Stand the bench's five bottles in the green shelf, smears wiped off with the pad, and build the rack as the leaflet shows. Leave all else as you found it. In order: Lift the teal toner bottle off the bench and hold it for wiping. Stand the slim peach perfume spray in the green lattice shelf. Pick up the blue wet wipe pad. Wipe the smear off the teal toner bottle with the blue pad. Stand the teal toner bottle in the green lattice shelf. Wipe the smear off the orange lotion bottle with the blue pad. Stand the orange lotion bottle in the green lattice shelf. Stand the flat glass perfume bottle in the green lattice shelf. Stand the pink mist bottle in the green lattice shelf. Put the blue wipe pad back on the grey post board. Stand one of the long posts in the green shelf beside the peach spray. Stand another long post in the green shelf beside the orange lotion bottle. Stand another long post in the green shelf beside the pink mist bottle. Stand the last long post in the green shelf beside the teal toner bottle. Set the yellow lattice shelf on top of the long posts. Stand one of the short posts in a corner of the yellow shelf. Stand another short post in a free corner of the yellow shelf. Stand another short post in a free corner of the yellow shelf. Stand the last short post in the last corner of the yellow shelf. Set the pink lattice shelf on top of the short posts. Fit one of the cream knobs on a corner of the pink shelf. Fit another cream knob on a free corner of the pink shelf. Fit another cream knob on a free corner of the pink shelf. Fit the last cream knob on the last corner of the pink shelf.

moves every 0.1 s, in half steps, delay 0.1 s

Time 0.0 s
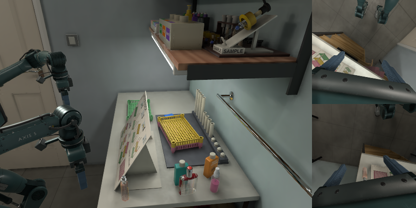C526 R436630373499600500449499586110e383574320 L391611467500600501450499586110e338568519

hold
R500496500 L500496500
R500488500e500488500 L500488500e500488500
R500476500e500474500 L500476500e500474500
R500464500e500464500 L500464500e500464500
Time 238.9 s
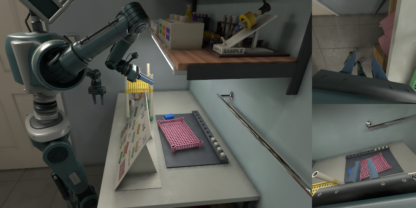C526 R497591486585552508510499400022e483514433 L400659566500600499599500483046e329586584

R573554450495488530500e515594343
R574558455496488528500e498590367
R574562460496490524500e490584401
R574566460497492519500e487576428
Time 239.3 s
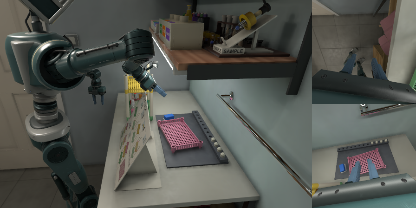C526 R514604474569571514520499402022e486537396 L400659566500600500599500483046e329586584

R571570460497494515500e488568449
R567572460497496512500e490554467
R559576460498498511500e496536488
R552580460498498511500
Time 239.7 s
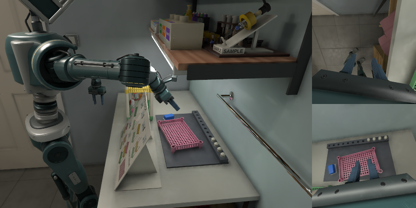C526 R527617467560578514524500403022e485547389 L400659566500600500599500483046e329586584

R544586462496498509500
R537590465496498509500
R532582473498498511500e506532513
R529570481498496511500
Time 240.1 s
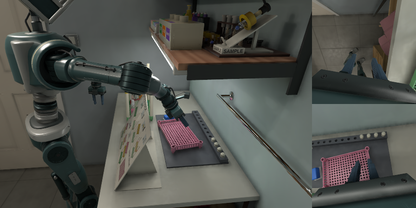C526 R538638458553584513525499403022e486554391 L400659566500600500599500483046e329586584

R521550490499496509500
R513532494498498506500
R505516496
hold
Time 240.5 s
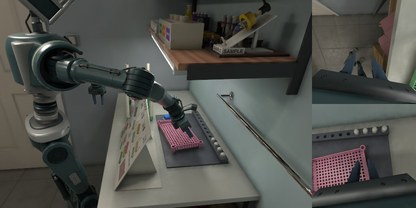C526 R542647456548587513527500404022e487557393 L400659566500600500599500483046e329586585

hold
hold
hold
R506526502502498501500
R509552504
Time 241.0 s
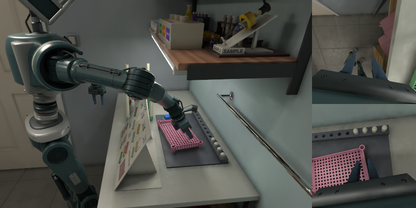C526 R542648456548587513527500404022e487557394 L400659566500600500599500483046e329586585

R509556504
R507544504
R503534502
R503526499
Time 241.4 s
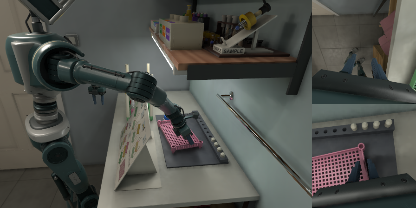C526 R544658457547587514528501404022e489562399 L400659566500600500599500483046e329586585

R502518501
R502510501
hold
hold
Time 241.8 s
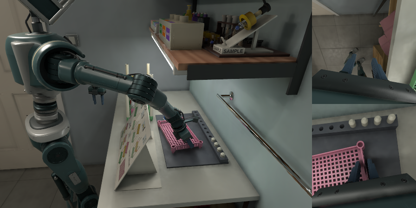C526 R545663457547587514528501404022e489565401 L400659566500600500599500483046e329586585

R501500498500500500478
hold
hold
hold
